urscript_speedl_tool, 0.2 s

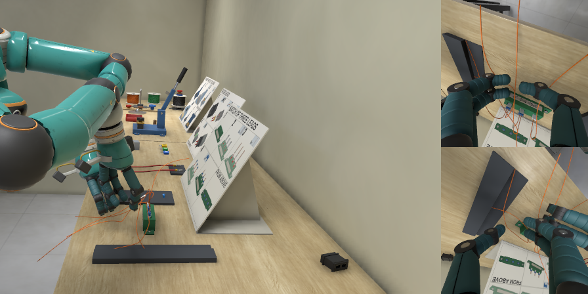R -172 332 879, 20 95 23, -75 0 66, 30, tips 0 -24 146, 12 23 147, -12 23 147. L -229 396 952, 41 89 -17, -33 33 88, 12, tips 0 15 129, 12 -14 131, -12 -14 130. Base. Camera 435, 2 22 98, 100 -9 0

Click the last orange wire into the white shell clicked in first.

speedl(in_tool([0.000, 0.000, 0.000, 0.00, 0.00, 0.00]), a=5) # right
rq_move(195) # right
set_thumb([0.000, 0.000, 0.000]) # right
set_index([0.000, 0.000, 0.000]) # right
set_middle([0.000, 0.000, 0.000]) # right
speedl(in_tool([-0.001, 0.004, 0.011, 0.00, 0.00, 0.00]), a=5) # left
rq_move(230) # left
set_thumb([0.000, 0.000, 0.000]) # left
set_index([0.000, 0.000, 0.000]) # left
set_middle([0.000, 0.000, 0.000]) # left
set_base([0.000, 0.000, 0.00])
